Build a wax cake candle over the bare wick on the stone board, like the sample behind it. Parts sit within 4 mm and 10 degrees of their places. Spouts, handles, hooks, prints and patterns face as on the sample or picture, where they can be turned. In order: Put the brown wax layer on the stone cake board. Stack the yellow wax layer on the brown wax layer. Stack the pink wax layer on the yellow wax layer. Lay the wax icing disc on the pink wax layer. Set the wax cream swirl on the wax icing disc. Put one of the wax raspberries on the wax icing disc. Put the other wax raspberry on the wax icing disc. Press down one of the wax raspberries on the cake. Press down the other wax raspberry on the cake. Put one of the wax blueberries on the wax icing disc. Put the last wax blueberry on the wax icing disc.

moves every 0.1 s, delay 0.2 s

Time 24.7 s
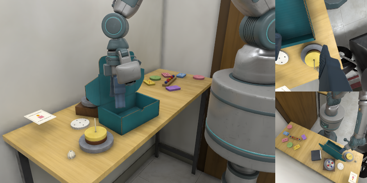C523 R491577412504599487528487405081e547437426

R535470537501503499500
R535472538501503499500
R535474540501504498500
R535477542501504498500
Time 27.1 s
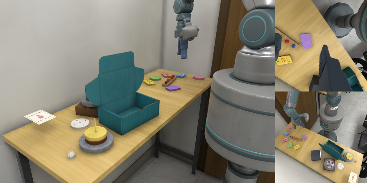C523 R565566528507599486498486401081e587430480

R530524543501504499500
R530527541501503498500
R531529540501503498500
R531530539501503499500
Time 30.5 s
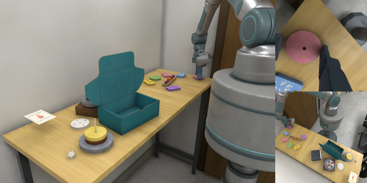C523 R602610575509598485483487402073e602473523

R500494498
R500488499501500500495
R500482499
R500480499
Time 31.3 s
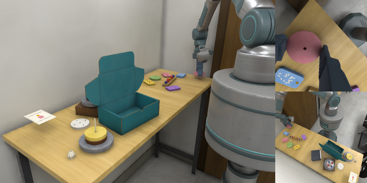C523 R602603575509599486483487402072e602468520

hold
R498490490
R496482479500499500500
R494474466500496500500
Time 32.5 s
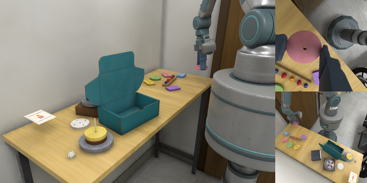C523 R594583540512599488497488401072e596438494

R470487452499494501500
R469489453499494501500
R467490453499495501500
R465492453499495500500
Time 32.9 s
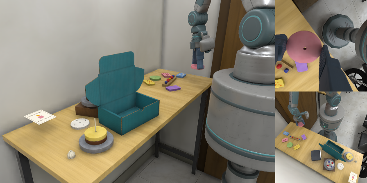C523 R583577520513599489506488401072e590430481

R465493454499494500500
R464493455499494501500
R463494456499494501500
R462495456499494501500
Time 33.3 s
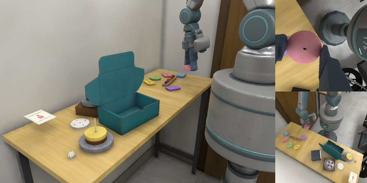C523 R568574501515598490514488402072e583426469

R462495457499494501500
R462495457499494501500
R461496457499494501500
R461497457499495501500
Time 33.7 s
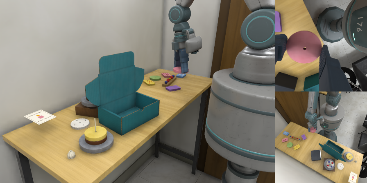C523 R553572483515598491523488403072e577424458

R461497458499495501500
R461497458499494501500
R460497458499494501500
R460497457499494501500
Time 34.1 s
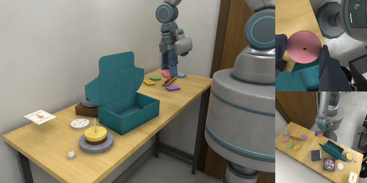C523 R537571466516598493531488406072e569425449

R461498457498494501500
R461498457498494500500
R461498458499494501500
R461498458499494501500
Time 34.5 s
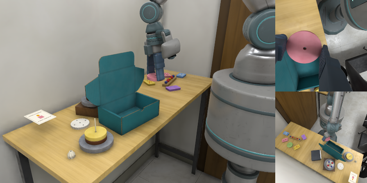C523 R521570448517598493540487409072e561428441

R462499457499494501500
R461499457499495501500
R461500457499495500500
R462501456499494500500
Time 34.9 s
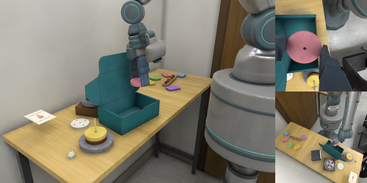C523 R505570431517598495547487413072e553433432

R462503456499494501500
R464505456500494501500
R465507456500494501500
R467513457499494501500
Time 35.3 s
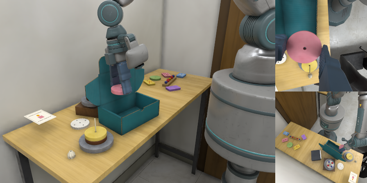C523 R489571413518598496554487417072e543440423

R470518461499494501500
R478522472499495501500
R487522483
R495514494499499501500
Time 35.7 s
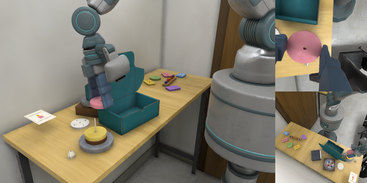C523 R476578396518598498562487422072e533452414

R500504498
hold
hold
hold
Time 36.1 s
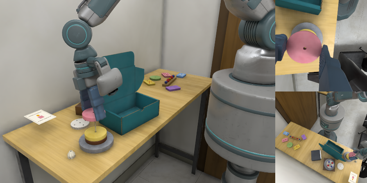C523 R474583393518598497563487424072e531455412

hold
R502499501
hold
hold
hold
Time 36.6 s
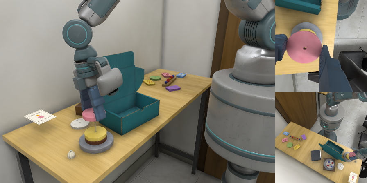C523 R474583393518598497563487424072e531455413

R502501500
R502503500
R502505500
R502507500
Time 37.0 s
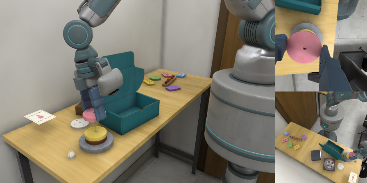C523 R474584393518598497563487424072e531455412

R502514500
R501521500
R501525500
R501524500
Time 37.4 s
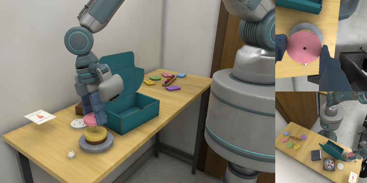C523 R474590393518598497563487424072e528459412

R501516500
R501507500
R501501500
hold
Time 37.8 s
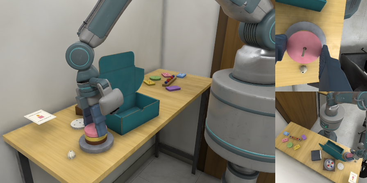C523 R474598393518598497563486424072e525463411

hold
hold
R501498500500500500510
R501498500500500500509
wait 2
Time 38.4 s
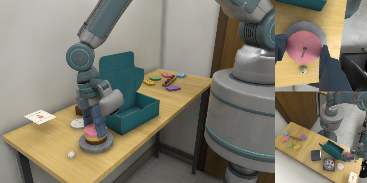C523 R474598393518598497563486424075e525463411

R502496499
R503492498
R500485499
R495477501501500500500
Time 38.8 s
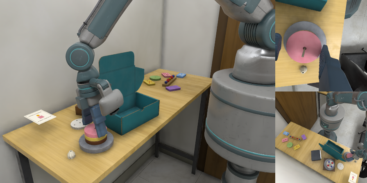C523 R474598393518598497563486424081e526463411

R487471505502499498500
R478469509503499497500
R468475517503499496500
R462487526504499495500
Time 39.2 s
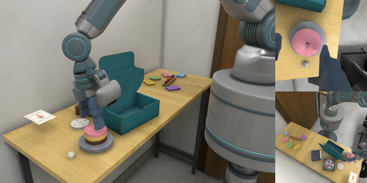C523 R470588394519598499563487424081e527461412

R460501534504499495500
R461511537504499495500
R469517538505499496500
R481522537505499496500
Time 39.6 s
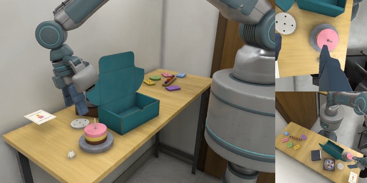C523 R454584405526597504563486424081e517476418

R498525534504499497500
R515529530504499497500
R522529523504499497500
R520527516503499497500
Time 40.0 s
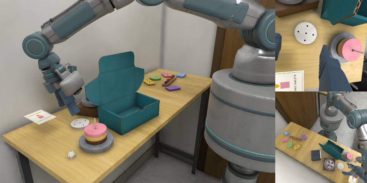C523 R448594420532594510564487424081e512488423

R513519509
R506508503
R503501500501500500500
hold
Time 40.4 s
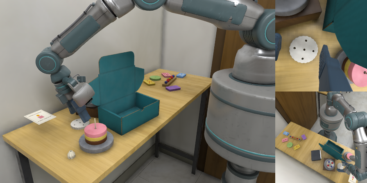C523 R455604426535593513564487424081e511490424

hold
R501502500
R501506500
R501508500
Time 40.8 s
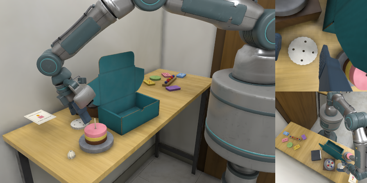C523 R455605426535593514564487424081e511491424

R501506500
R502504500
R502503500
hold
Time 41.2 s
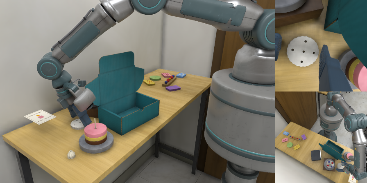C523 R455608426535593514564487424081e510494424

hold
R501498500500500500487
hold
hold
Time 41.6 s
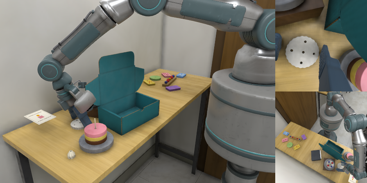C523 R455609426535593514564487424081e510494424

hold
R501498500500500501495
R501494500
R502488500500500500500
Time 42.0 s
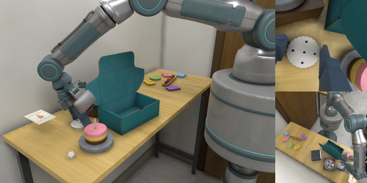C523 R455609426535593514564487424072e510494424

R502482500
R502480500
R501485500
hold
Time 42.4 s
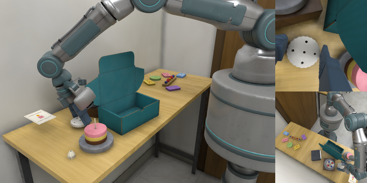C523 R455604426535593514564487424071e511490424

hold
hold
R498486495
R494473489500499500500
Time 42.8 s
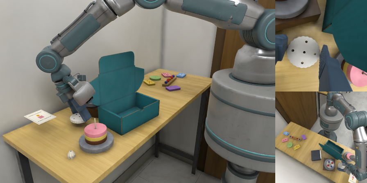C523 R455602426535593514564487424071e512489424

R492460480500498500500
R495457473500497500500
R501459468500497500500
R511468466500497500500
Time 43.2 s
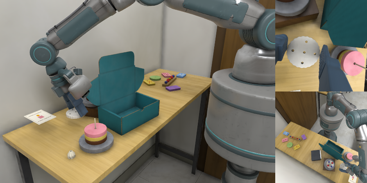C523 R452591420535593515565487425071e514484420

R525482467500497500500
R538492467500497500500
R547499469500497500500
R547501473500497500500
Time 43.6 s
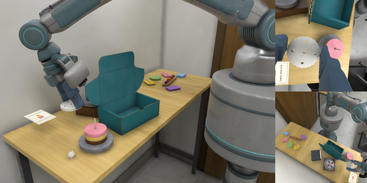C523 R458580406534593517569488428071e520473412

R539504483
R528504492499499499500
R515503498
hold
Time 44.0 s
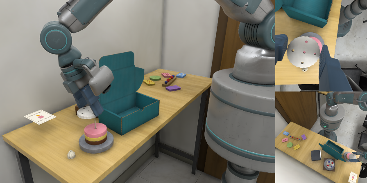C523 R475582397533593518571488431071e527463407

hold
hold
R501500500
R501503499
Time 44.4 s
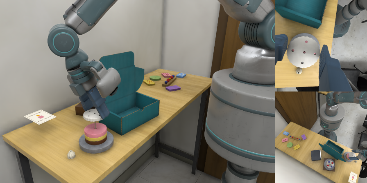C523 R477582397534593517571487431071e527462407

R501506499
R501508500
R501511500
R502515500
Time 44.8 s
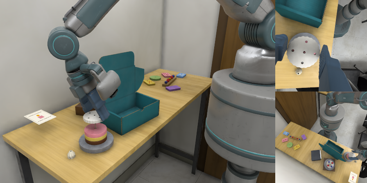C523 R477585396534593517571487431071e526464407

R502517500
R501516500500500501500
R501511500
R502505500
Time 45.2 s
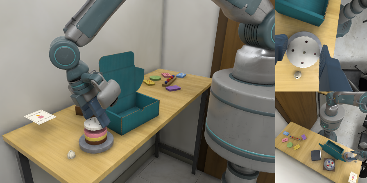C523 R477592396534593517571487431071e524468406

R502501500
hold
hold
hold
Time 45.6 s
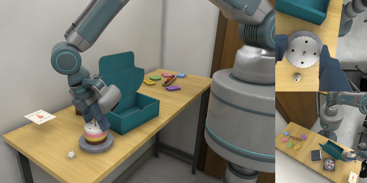C523 R477594397533593517571487431071e523469406

R501499500500500500510
R501499500500500500509
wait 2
R502496500
R503492499
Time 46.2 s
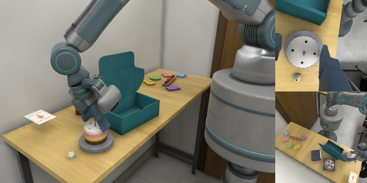C523 R477594397533593517571487431081e523469406

R501488497
R497485495
R488488491498498502500
R477494484494495505500
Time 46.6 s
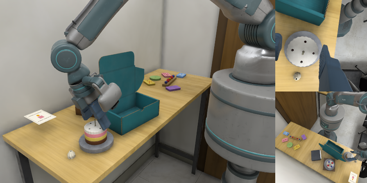C523 R477591396533593517571487431081e524467406

R470502477490493508500
R469509473488492509500
R471516476488492509460
R472523482488492509460
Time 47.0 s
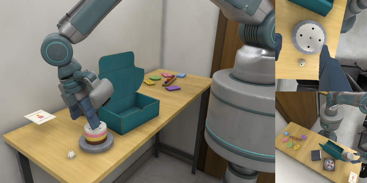C523 R467590389525596510577487438081e523470405

R477526489488493508460
R486525494490494506460
R494518498494496504479
hold
